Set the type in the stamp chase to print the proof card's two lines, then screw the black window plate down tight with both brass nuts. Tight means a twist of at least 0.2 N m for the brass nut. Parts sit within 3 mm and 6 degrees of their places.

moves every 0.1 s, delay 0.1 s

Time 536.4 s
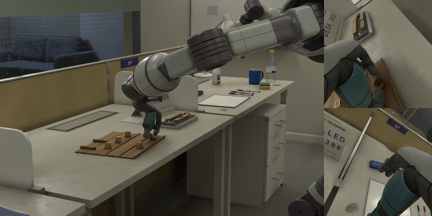C511 R581559894499600500419499559119t521486652i530630654m506630655e700557914 L489630753500600500465500406018t524469634i526415636m509445593e534532645

hold
hold
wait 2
L500501499
L500502499
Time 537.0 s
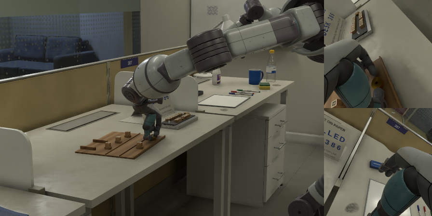C511 R581559894499600500419499559119t521486652i530630654m506630655e700557914 L489631753500600500465500406018t524469634i526415636m509445593e534532645

L500503500
hold
hold
L500500500i499499500
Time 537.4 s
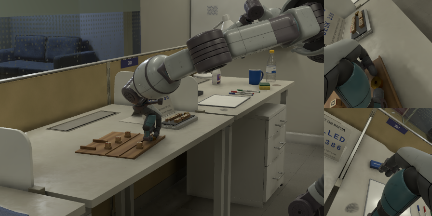C511 R581559894499600500419499559119t521486652i530630654m506630655e700557914 L489631753500600500465500406019t524469634i525414635m509445593e534532646

Li499498500
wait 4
Lt500497499i500502500
Lt500495499i500505500
Lt500495500
Lt500497500i500505500
Li500505500
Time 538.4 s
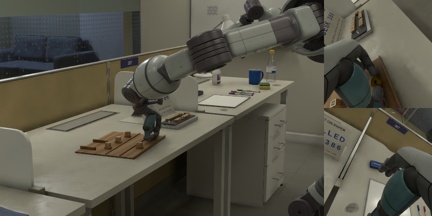C511 R581559894499600500419499559119t521486652i530630654m506630655e700557914 L489631753500600500465500406012t524464633i526419635m509445593e534532646

Li501505500
Lt500503500i500501500
Lt500501499i500501499m500500499
Lt501497498i501502498m500501496
